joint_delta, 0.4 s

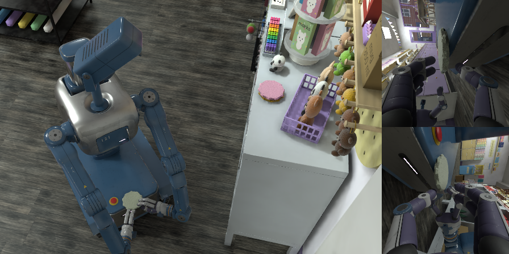R joints 74 -4 48 38 -94 -163, 365 -50 306, -78 57 -27, -22 16 96, 36, tips 0 -27 146, 12 26 147, -12 26 147. L joints 67 -4 48 -134 91 14, 325 26 272, -71 -68 -18, 13 13 -98, 38, tips 0 28 145, 12 -27 147, -12 -27 146. Torso joints 304. Camera 1256 -254 2216, -51 32 -80, 51 86 1

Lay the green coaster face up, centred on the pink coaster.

R467481503510541489491t500505500i500495500m500495500 L512547512532519497499t500500500i500500500m500500500
